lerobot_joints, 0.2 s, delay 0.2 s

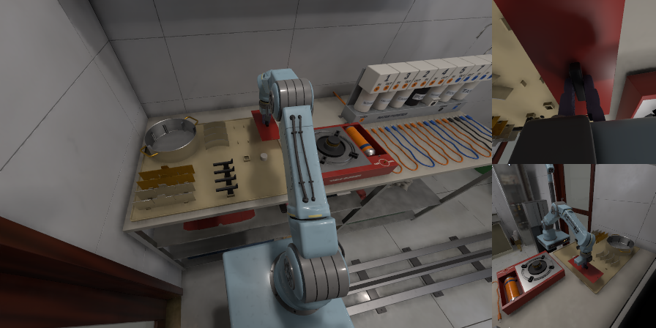R joints 5 53 -4 63 -18 75 -29, 713 -74 91, 1 0 -100, -1 -100 0, 13. Torso joints 465. Base. Head -12 51. Camera 15 169 648, 62 -13 -77, -21 -98 0
{"j1.pos": 4.7, "j2.pos": 53.1, "j3.pos": -3.6, "j4.pos": 62.8, "j5.pos": -18.1, "j6.pos": 75.2, "j7.pos": -28.8, "grip.pos": 19, "t1.pos": 465.1, "forward.pos": 0.0, "left.pos": 0.0, "turn_left.pos": 0.0, "pan.pos": -11.9, "tilt.pos": 50.5}

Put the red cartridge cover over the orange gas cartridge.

{"j1.pos": 11.0, "j2.pos": 46.6, "j3.pos": -3.8, "j4.pos": 65.9, "j5.pos": -19.8, "j6.pos": 79.5, "j7.pos": -36.8, "grip.pos": 0, "t1.pos": 465.1, "forward.pos": 0.0, "left.pos": -0.1, "turn_left.pos": 0.0, "pan.pos": -11.9, "tilt.pos": 50.5}
